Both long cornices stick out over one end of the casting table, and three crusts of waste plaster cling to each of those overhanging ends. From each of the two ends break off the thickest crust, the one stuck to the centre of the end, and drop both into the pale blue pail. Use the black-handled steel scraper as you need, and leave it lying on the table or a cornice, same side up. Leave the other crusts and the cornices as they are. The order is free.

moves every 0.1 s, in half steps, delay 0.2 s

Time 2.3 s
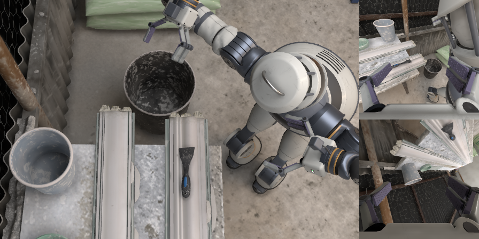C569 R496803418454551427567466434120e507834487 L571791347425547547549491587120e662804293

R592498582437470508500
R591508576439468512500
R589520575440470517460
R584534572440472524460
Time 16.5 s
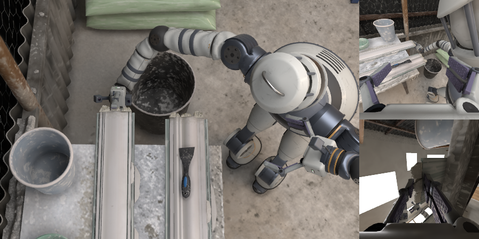C569 R459867399500423436500564423018e497861462 L571791347425547547549491587120e662804293

R501504498488500499500
hold
hold
hold
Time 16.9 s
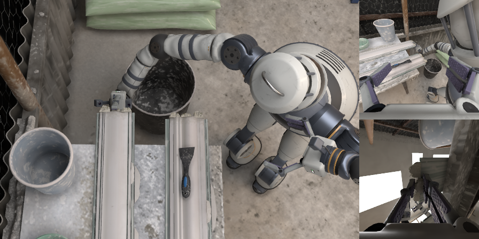C569 R459868398499418443500557418018e498865457 L571791347425547547549491587120e662804293

R500508514507500500500
R500518529514500500500
R499524540519500501500
R499522540521500502500
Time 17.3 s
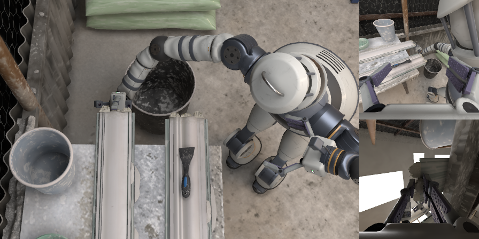C569 R459868399499418443500557418018e498866457 L571791347425547547549491587120e662804293

R498506542523502509500
R500486543525504517500
R498462542524506526500
R496446538522506532500
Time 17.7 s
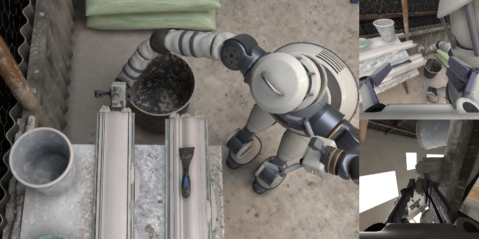C569 R459872406500426432499568426018e498862463 L571791347425547547549491587120e662804293

R494436534521506536500
R495434533523506537500
R493432524522506535500
R490428515522506535500
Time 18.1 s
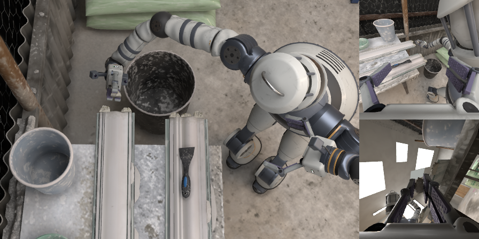C569 R458863414510439421481576438018e498850472 L571791347425547547549491587120e662804293

R488424504523508533500
R487424494526508532500
R486420485526508532500
R484418477526508532500
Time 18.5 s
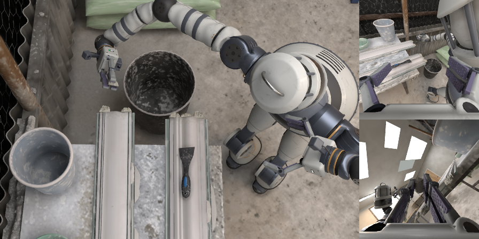C569 R457849417519456413461578452018e501838480 L571791347425547547549491587120e662804293

R483416469527508531500
R480414462529510529500
R480414455529510529500
R478418454527510528500
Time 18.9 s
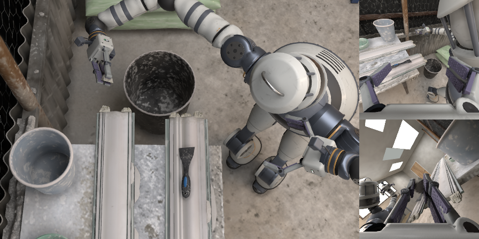C569 R454834413522477405442575468018e504830484 L571791347425547547549491587120e662804293

R478426451527508528500
R476438447527510528500
R473448443529510529500
R471456439529510529500e459488443 Le500500500
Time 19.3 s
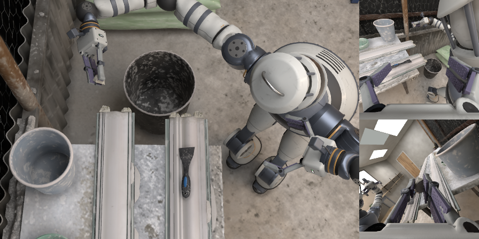C569 R450818404519500402427566485018e502829482 L571791347425547547549491587120e662804293

R470464438529510529500e462476435
R469472435527510531500e468466437
R469482433529510529500e472466438
R470488431529510529500e473470433
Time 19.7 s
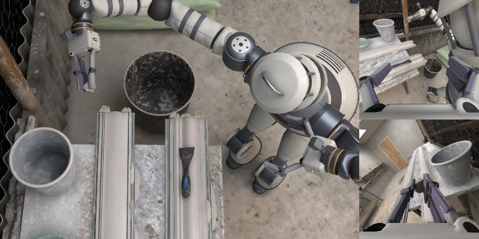C569 R445810394511522403414552501018e495827471 L571791347425547547549491587120e662804293

R468496430529510529500e477468434
R466502429529510529500
R466508426530508530500
R466512426530508530500
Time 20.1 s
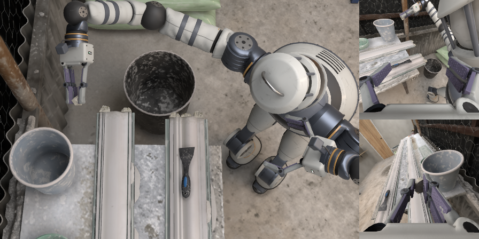C569 R439807382500540409407533515018e489821459 L571791347425547547549491587120e661804293

R466512426530510530500
R464512425529510532500
R464512425529510532500
R466512426530508530500
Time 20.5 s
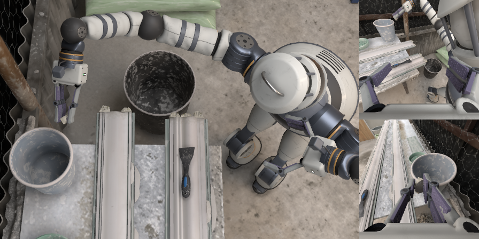C569 R432808368485556418403510524018e488814445 L571791347425547547549491587120e661804293

R466512426530510530500
R468510427529510529500
R479508449518506520500
R493504476508502510500
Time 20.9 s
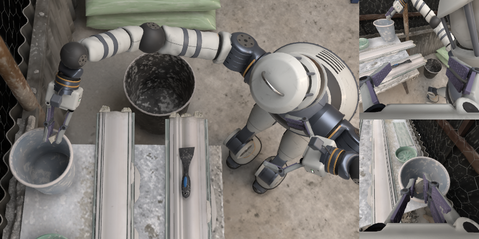C569 R425810355469566432405486529018e489807430 L571791347425547547549491587120e661804293

R499502494
hold
hold
R501502498501500498537
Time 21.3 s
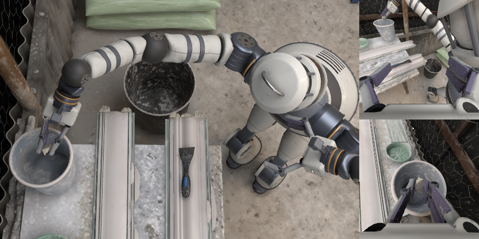C569 R422811349461568438408474530018e491804422 L571791347425547547549491587120e662804293

hold
R500500500500500500500
hold
hold
